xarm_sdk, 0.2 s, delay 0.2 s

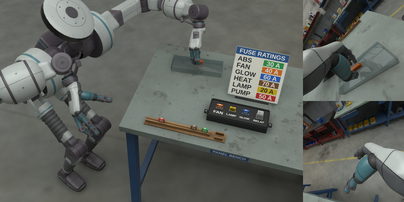R 570 -280 332, 70 41 -59, 22 -90 -37, 119, tips 21 -14 152, 30 130 154, 6 130 155. L 553 512 68, 22 4 -97, -38 92 -4, 32, tips 22 -31 153, 34 -83 154, 9 -83 154. Base. Camera 1346 -1020 1494, -41 57 -72, 82 58 -1
right.set_servo_cartesian([569.7, -279.6, 331.6, -147.8, -46.0, -10.7])
right.set_gripper_position(850)
right.move_thumb(21.3, -13.6, 151.9)
right.move_index(29.9, 129.6, 153.6)
right.move_middle(5.7, 130.3, 154.5)
left.set_servo_cartesian([552.6, 512.1, 68.3, -177.4, 12.7, -156.8])
left.set_gripper_position(229)
left.move_thumb(21.7, -30.7, 153.0)
left.move_index(33.7, -83.1, 154.4)
left.move_middle(8.8, -83.3, 154.2)
base.move(0.0, 0.0, 0.0)

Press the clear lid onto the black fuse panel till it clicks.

right.set_servo_cartesian([569.7, -279.8, 331.6, -147.8, -46.0, -10.7])
right.move_thumb(21.2, -13.5, 151.9)
right.move_index(30.0, 129.5, 153.6)
right.move_middle(5.7, 130.2, 154.5)
left.set_servo_cartesian([552.6, 512.1, 64.3, -177.3, 12.7, -156.8])
left.set_gripper_position(146)
left.move_thumb(21.8, -36.7, 153.1)
left.move_index(33.7, -76.6, 154.4)
left.move_middle(8.8, -76.8, 154.2)
